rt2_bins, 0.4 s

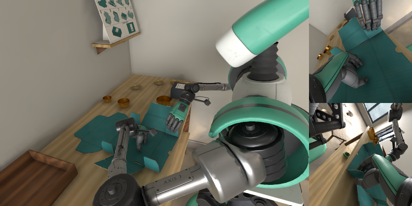R 346 -122 51, 33 11 -94, -13 99 7, 23, tips 15 27 124, 21 65 125, 4 64 125, -12 63 122, -27 65 109. L 456 23 18, 0 0 -100, -18 98 0, 41, tips 15 -18 124, 21 -75 126, 4 -75 125, -12 -76 122, -28 -78 110. Base. Camera 126 541 628, 38 -76 -52, -90 -44 -1

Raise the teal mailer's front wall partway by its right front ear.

0 128 129 123 128 128 128 227 128 131 128 128 123 128 128 123 128 128 122 128 128 124 128 128 128 116 129 127 130 143 128 128 128 127 128 128 128 128 128 128 128 128 128 128 128 128 128 128
